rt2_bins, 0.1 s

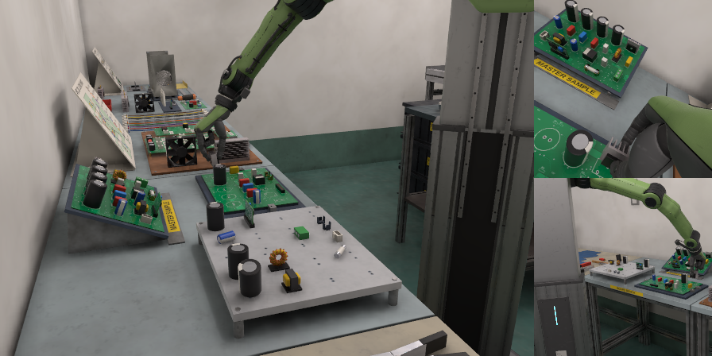R 100 -691 38, 5 16 -99, 66 -75 -9, 5, tips 16 33 124, 16 62 125, 7 45 63, -10 43 56. Base. Camera 1205 -19 414, -86 -40 -33, -41 91 -2

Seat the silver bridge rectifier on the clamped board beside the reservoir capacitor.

0 128 128 127 128 127 128 255 128 128 128 128 128 128 128 128 128 128 128 128 128 128 128
